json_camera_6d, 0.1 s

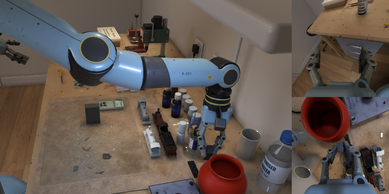R 176 151 748, -5 92 38, -99 -8 6, 16. L -601 -220 1305, 58 11 80, 51 73 -46, 104. Camera 599, 5 -84 -54
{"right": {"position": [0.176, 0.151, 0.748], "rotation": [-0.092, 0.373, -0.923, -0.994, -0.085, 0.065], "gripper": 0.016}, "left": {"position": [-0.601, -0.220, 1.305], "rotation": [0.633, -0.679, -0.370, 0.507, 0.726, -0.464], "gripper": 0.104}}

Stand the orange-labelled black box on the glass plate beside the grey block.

{"right": {"position": [0.176, 0.137, 0.737], "rotation": [-0.092, 0.375, -0.923, -0.994, -0.089, 0.063], "gripper": 0.000}, "left": {"position": [-0.601, -0.220, 1.306], "rotation": [0.633, -0.679, -0.370, 0.507, 0.726, -0.464], "gripper": 0.104}}
